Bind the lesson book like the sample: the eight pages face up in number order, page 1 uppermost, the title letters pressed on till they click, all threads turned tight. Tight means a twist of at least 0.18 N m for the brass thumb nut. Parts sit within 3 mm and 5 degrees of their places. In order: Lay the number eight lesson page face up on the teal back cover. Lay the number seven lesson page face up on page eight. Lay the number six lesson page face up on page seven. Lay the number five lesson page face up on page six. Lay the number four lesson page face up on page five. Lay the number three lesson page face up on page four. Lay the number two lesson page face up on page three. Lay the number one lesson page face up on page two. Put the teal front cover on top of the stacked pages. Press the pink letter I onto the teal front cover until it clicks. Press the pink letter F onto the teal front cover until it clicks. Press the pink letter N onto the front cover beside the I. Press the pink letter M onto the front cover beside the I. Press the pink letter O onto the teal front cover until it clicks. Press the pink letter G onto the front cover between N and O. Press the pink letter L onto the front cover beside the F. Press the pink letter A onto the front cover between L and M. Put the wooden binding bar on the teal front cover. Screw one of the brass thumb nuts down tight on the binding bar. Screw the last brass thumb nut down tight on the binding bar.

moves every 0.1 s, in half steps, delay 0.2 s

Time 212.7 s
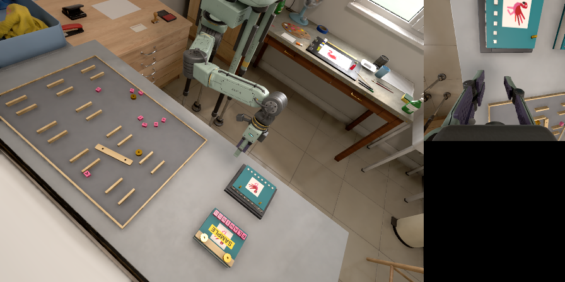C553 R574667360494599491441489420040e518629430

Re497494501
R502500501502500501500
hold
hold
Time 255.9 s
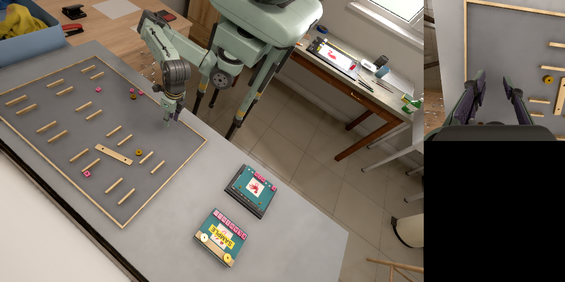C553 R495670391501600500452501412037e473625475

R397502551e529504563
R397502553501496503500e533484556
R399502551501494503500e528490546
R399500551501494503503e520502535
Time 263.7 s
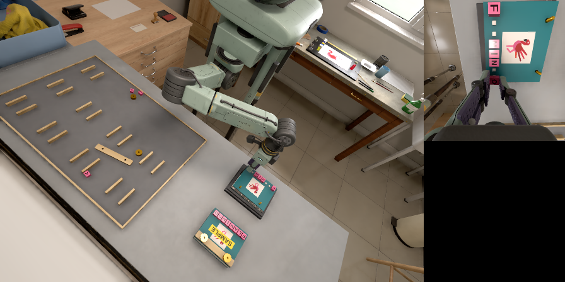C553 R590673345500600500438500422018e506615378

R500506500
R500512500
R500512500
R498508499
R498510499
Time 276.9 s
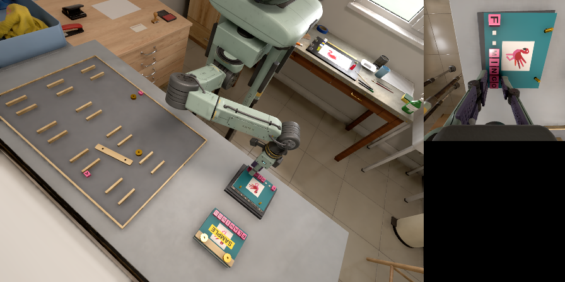C553 R593673343500600500438500421028e509617375

hold
hold
R500500500500500500473
hold
hold
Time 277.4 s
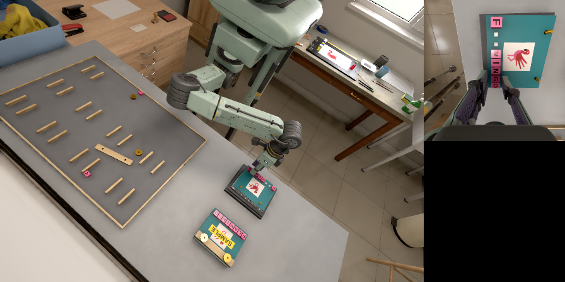C553 R594673343500600500438500421028e509617375

hold
hold
hold
R500504500
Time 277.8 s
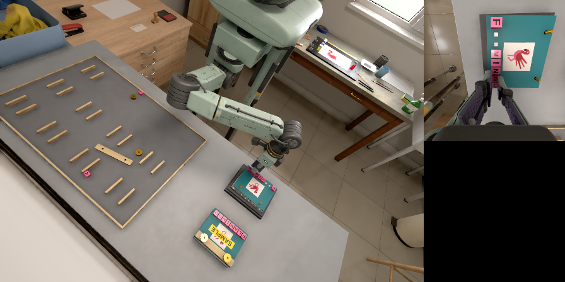C553 R594673343500600500438500421000e509617375

R500510500
R500514500
R500518500
R499520502
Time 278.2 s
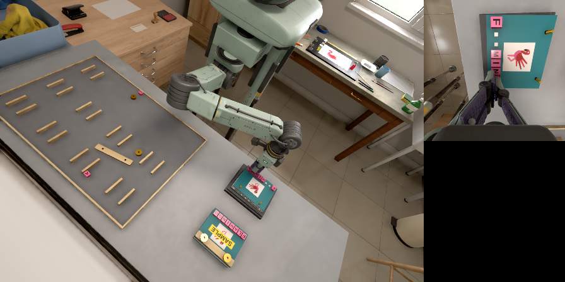C553 R594674343500600500438500421000e509618374

R499526502
R500532500
hold
hold
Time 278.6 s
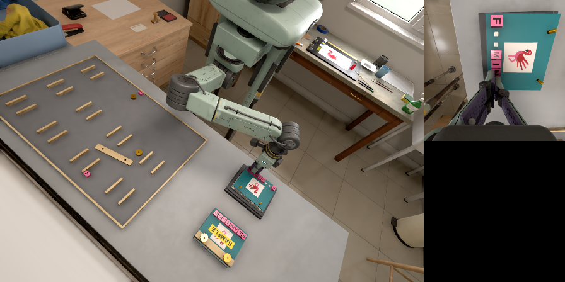C553 R594675343500600499438500421000e509618374

R500514500
R500502500503500499510
R500498500501500498506
R498492499500500500500e499490504
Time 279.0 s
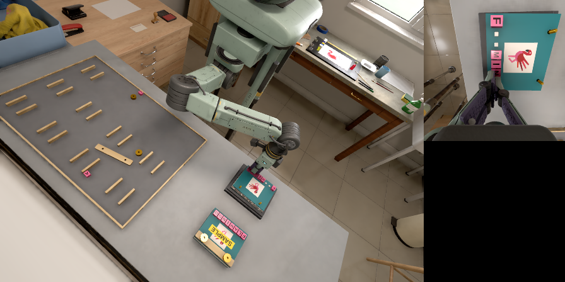C553 R594675343500600500438500421001e509619374

R490472503500498500500e497480509
R480454514500494500505
R452462534500484500500
R424480552500476500509
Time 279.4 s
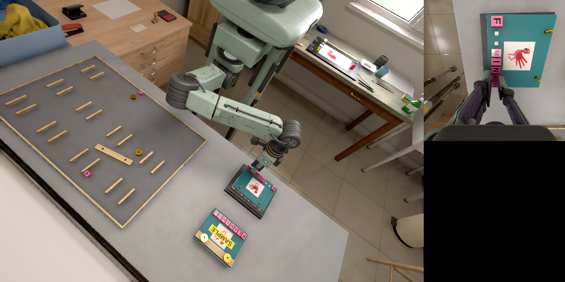C553 R592669345501600500440500420012e507616376

R408494563500470500500e413520567
R405500566500468500504e414524576
R404504568502466501500e416532581
R405504566502468501505e421540585
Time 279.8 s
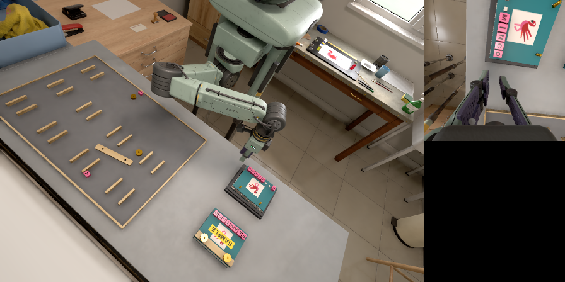C553 R573667358501600499459500409025e491619390

R402504567502466501500e428524602
R404504568502466501506e434506621
R406504569501468503500e444494635
R404504568501468503506e454500643
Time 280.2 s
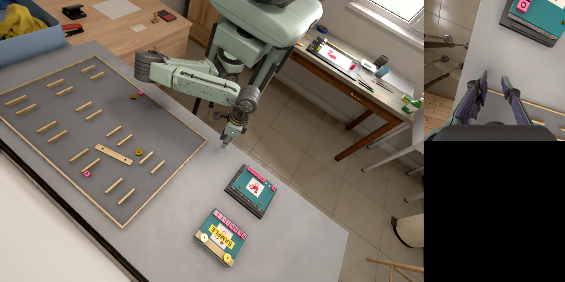C553 R555668371501600500479500402033e476624411

R404504568502466501500e463508652
R404502568502466501500e478500664
R405502566502468501500e496496666
R405502566502468501500e510504663
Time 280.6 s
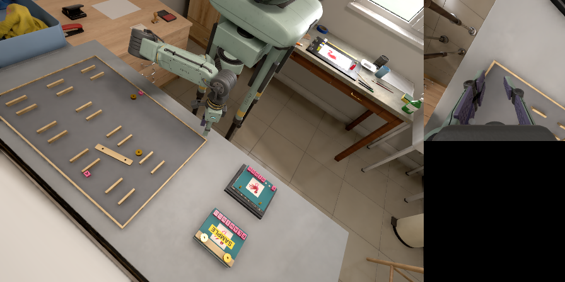C553 R533668387501600500506500400039e468625444

R406504567500468500500e528508656
R405504564500468500500e543500655
R405502564501468503500e556488647
R402502567501466503500e564494631
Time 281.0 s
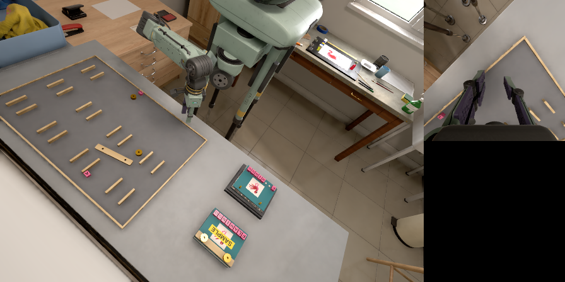C553 R516669399501600500525499403039e473627477

R405502566502468501500e564498612
R405504566500468500500e570494597
R402504567499466502500e572488585
R404502568499466502500e560498564
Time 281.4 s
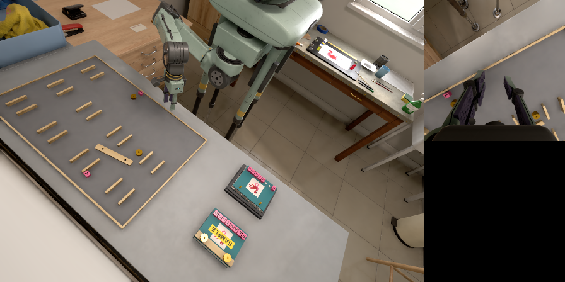C553 R496669413501600500547499412039e488626502

R405502566501468503500e550500550
R405504564502468501500e541500540
R408510561501470503500e528514529
R417520555499472502500e516528521
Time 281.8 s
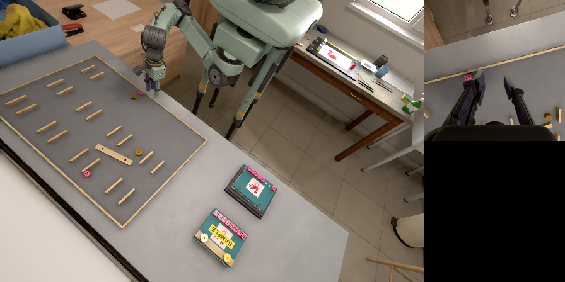C553 R477670427501600500567499425039e499626513

R450534533499482502500e506534513
R478542514
R496532501
R501514498502500501500
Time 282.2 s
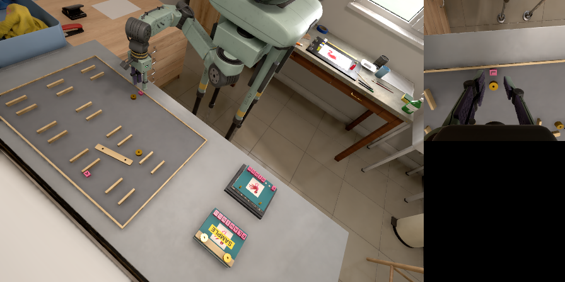C553 R465676436501600500576499435039e501632517

R501502498
hold
hold
hold
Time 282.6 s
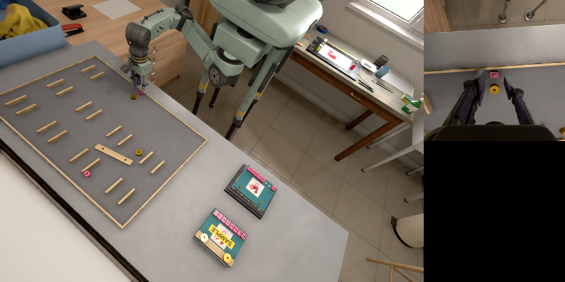C553 R465678435501600500576500435039e501633517

R500516500499500502494
R500530500499500502491
R500536500
R502530501e501512503
R502518501e502502501
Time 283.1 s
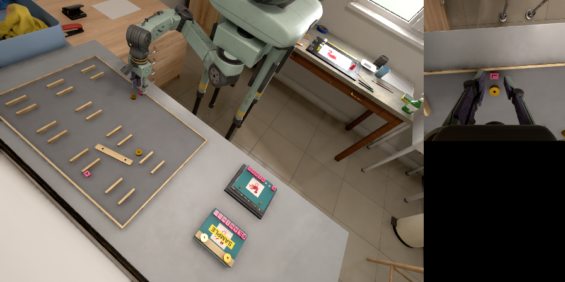C553 R465683435500600500576500435039e501636517

hold
hold
R500498500500500500467
hold
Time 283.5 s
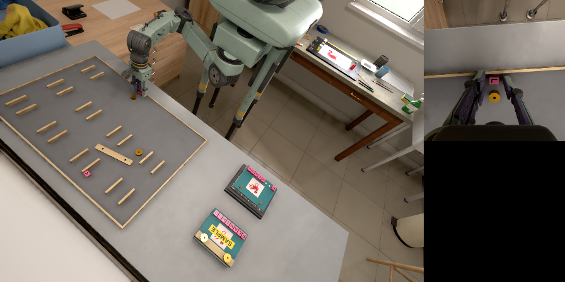C553 R466685435500600500576500435030e501636518

hold
hold
hold
hold
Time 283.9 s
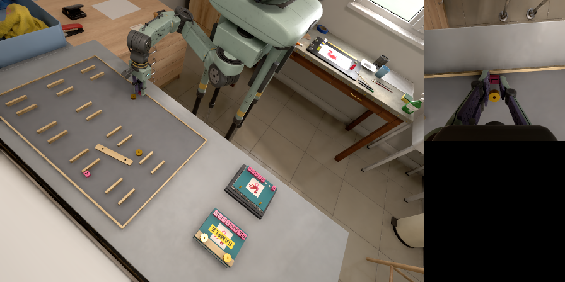C553 R466685435500600500576500435019e501636518

hold
hold
R501474498
R504444495
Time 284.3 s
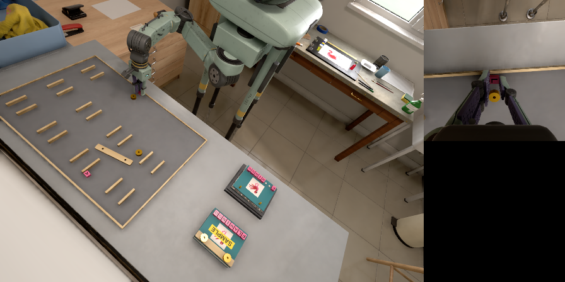C553 R466685435500600500576500435018e501636518

R520424486500504500500e498452489
R539420474500510500500
R563448454500518500500
R583480440501526498500e484454473
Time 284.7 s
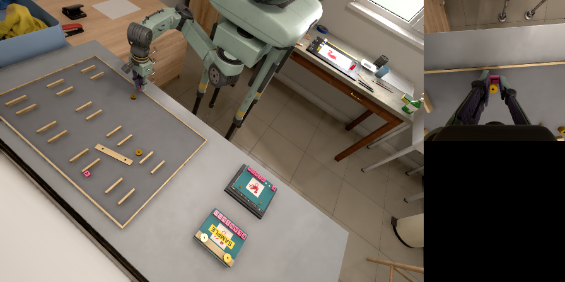C553 R469671432499600500574501433018e501628515

R594498431501528498500e481446464
R598502433500530500500e479446457
R598502433498530499500e478446450
R594502431499528497500e460464439
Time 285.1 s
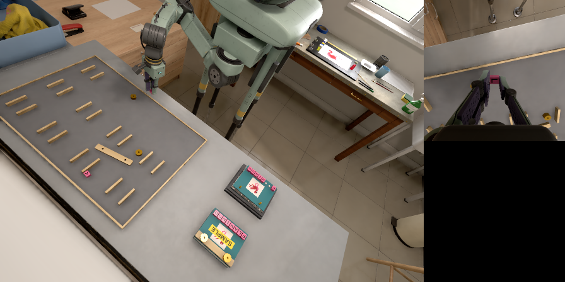C553 R488668419499600501560502420018e497617508

R594500431499528497500e437494420
R597502430498530499500e432500404
R596502432498530499500e433502389
R594500431499528497500e435506373
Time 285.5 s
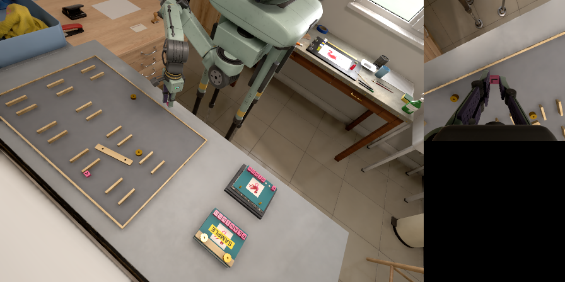C553 R505668406499600501544501410018e486612492

R596502432499528497500e439512355
R594502431499530497500e457508347
R594502431498530499500e475500343
R594500431500528500500e488504335
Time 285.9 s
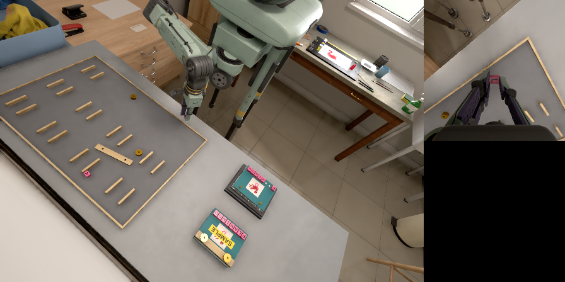C553 R527668390499600501522501402018e474612463

R597500430498528499500e505504336
R597502430498530499500e520506342
R596500432498530499500e534506351
R594500431498528499500e546508359
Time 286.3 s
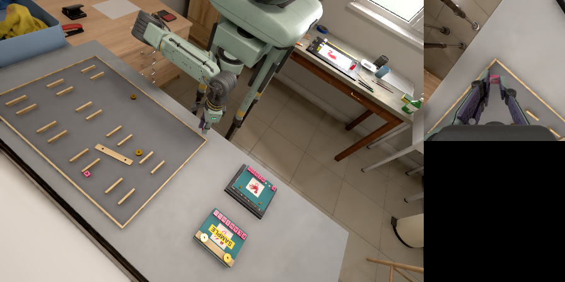C553 R544668378499600501504501400018e474612429

R594500431498528499500e554516366
R594502431498530499500e565504381
R594502431498530499500e572506392
R595500430498530499500e578510398
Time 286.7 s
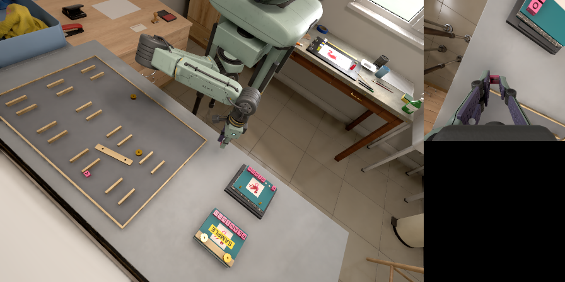C553 R566668362499600501481501402018e485614400

R594500431499528497500e581504414
R594500431498528499500e588494425
R595500430498528499500e590514426
R593502429498528499500e592520431
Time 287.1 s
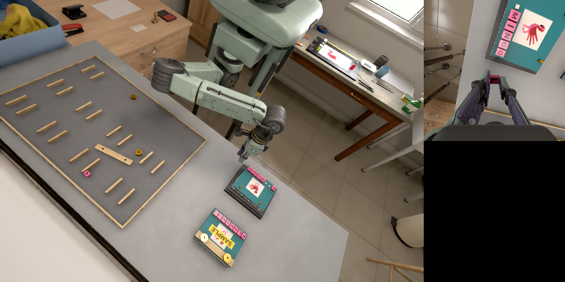C553 R586668347499600501461501408018e503614380

R592502431498530499500
R589502434496528499500
R564516451496520499500
R537528468498512499500
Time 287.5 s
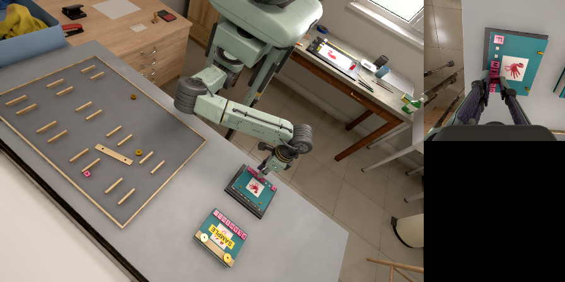C553 R606668333499600501443501418018e523617368

R514524486
hold
hold
hold
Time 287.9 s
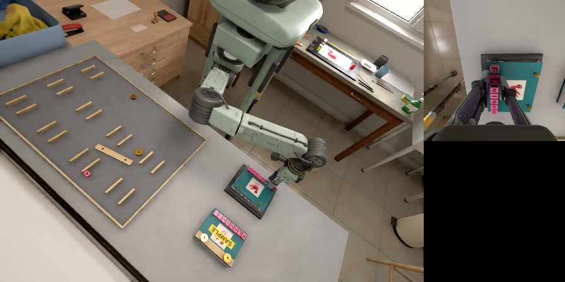C553 R611672329500600501439500421018e528619365

hold
hold
R503508499500502500500e499496502
R503514499
R503512499
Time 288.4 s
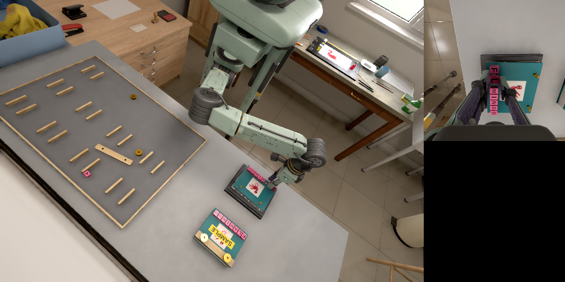C553 R610672329500600500439500421018e528619365

R501508498
R499510497
R498516499
R499528497
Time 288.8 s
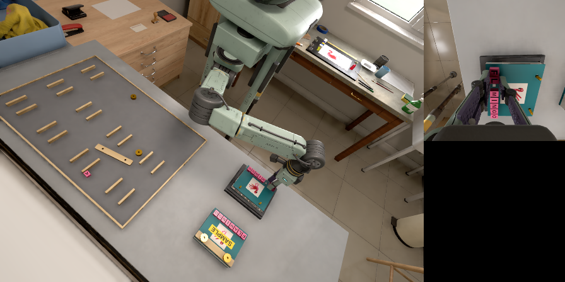C553 R611675329500600501438500422018e528619365

R499538497500500500500
R499538497
hold
hold
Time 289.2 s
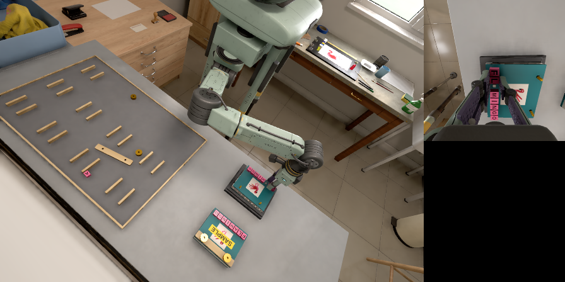C553 R611675329502600500438501422018e527620365

hold
R499516497501500503512
R498502499
R500498500
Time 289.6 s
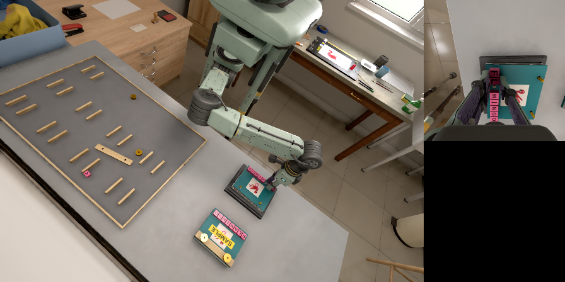C553 R611676329500600500438500421019e528621364

R499484502498502499500
R492470499498504499500e493480508
R475456498500510500500e482474515
R439462498500528500500e455474526
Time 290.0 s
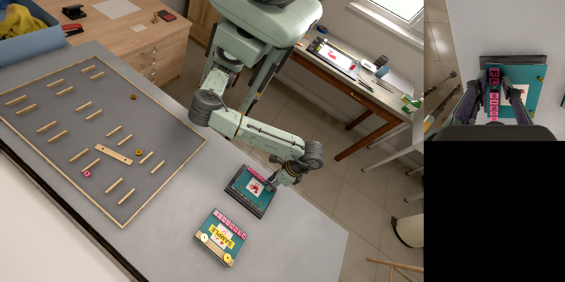C553 R611675329500600500438500422031e527619365

R405480498500548500500e427480540
R386494498500558500500e412484550
R386500498502560501503e416488553
R386502498502560501500e419508548
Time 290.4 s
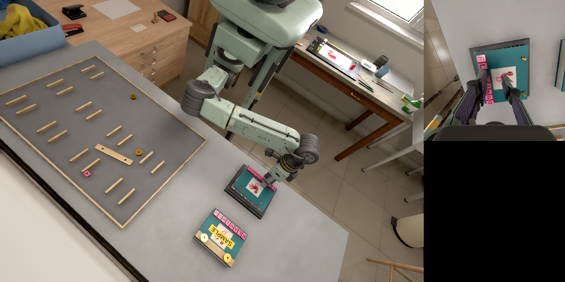C553 R596669329500600499420500440031e514615373

R384502497502560501500e422524547
R382504497500560500500e426518554
R386502498500560500500e437500558
R384502497502562501500e442494562
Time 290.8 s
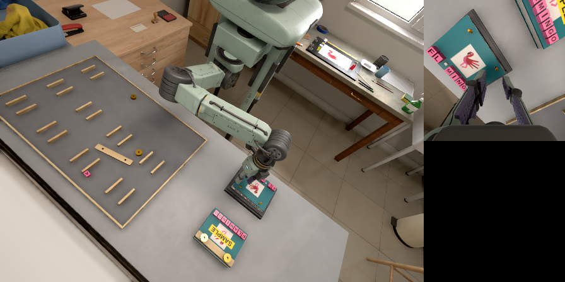C553 R569669329501600500401501484034e497617384

R382502497502560501500e448494562
R386504498501558503500e455496561
R384502497501560503503e460494560
R382502497499562502500e465494558
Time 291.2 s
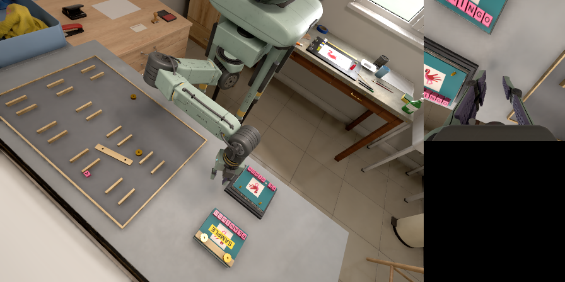C553 R548669328501600500403501522034e486616397

R382502497499560502500e470496555
R386502498500558500500e476496549
R386502498500560500500
R382502497499562502500
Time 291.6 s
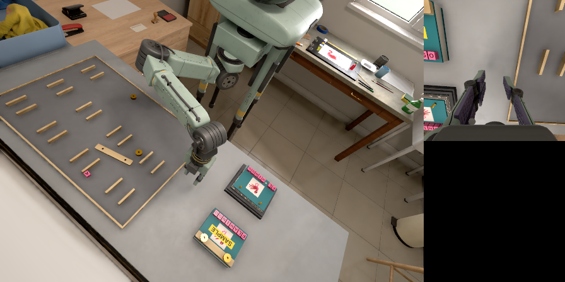C553 R523670328500600500422500562037e480615409

R384502497501560503500
R384502497502560501500e491496526
R384502497500560500500e493496521
R386502498499560502500e495500515
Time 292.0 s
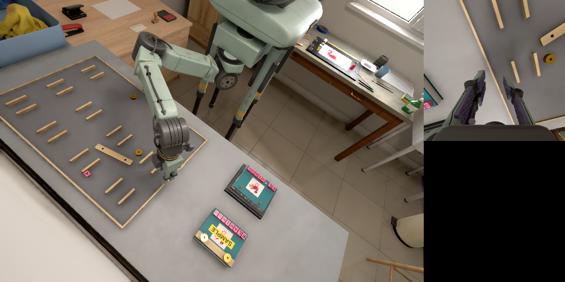C553 R499670328500600500456500590037e477616416

R386502498499560502500e495504507
R382502497499560502500e498506499
R382502497499560502500e500508489
R384504497499560502500e502510482
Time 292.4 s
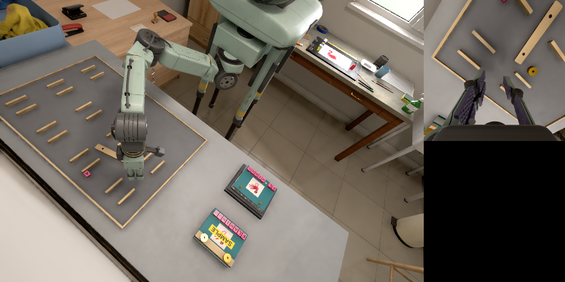C553 R471670328501600500504500600037e476616418

R386504498499560502500e504512472
R389506497499558502500e507518462
R399512496499552502500e510522459
R436530496501534503500
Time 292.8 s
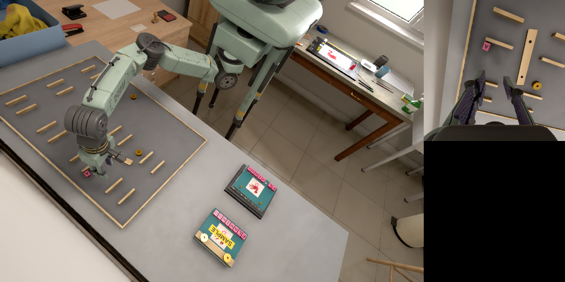C553 R447671328501600500546499589037e477619412

R472544496501516503500
R495532496
R500512500
hold
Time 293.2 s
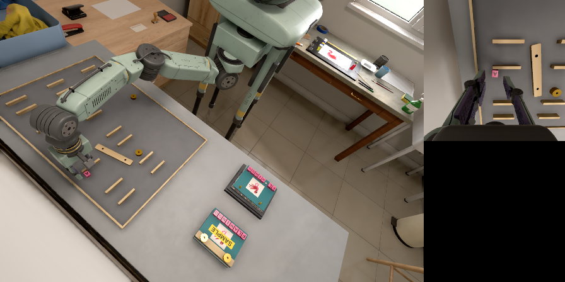C553 R438677327501600501560499580037e477624408

R501500498
hold
hold
R502500501500500500487
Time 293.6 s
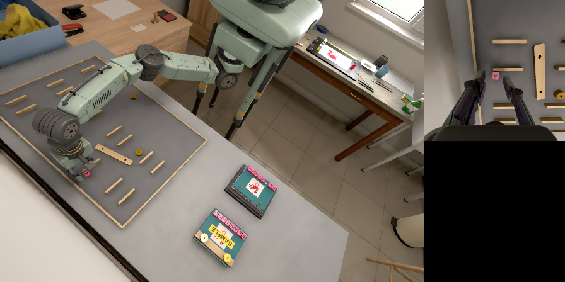C553 R438678327500600501560499580037e477624408

hold
R500500500
hold
R500502500
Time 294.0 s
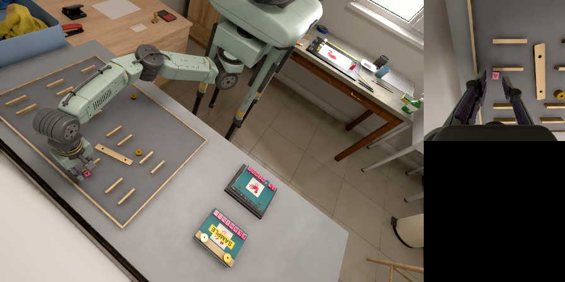C553 R438678327500600501560499580024e477624409

R503512499498504499500
R504522499497506501500
R506526502499506502500
R504526501500504500500
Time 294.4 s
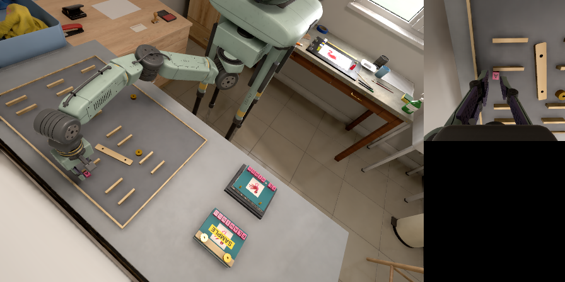C553 R439680327500600500561500579024e476625410

R502524501
R502520501
R500510500
hold
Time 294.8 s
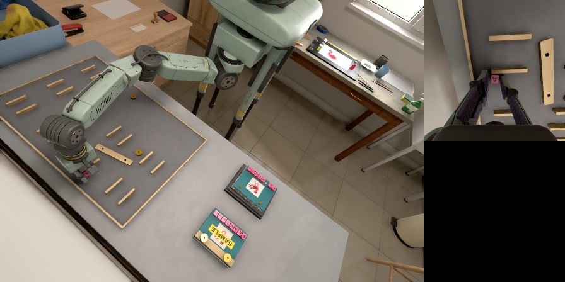C553 R439685328500600500563500578024e475627411

hold
R500500500500500500476
hold
hold
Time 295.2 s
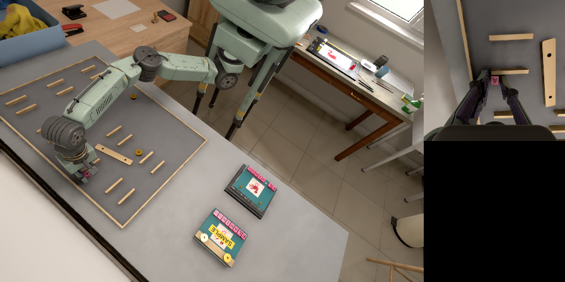C553 R439686328500600500563500578022e475628411

hold
hold
hold
hold
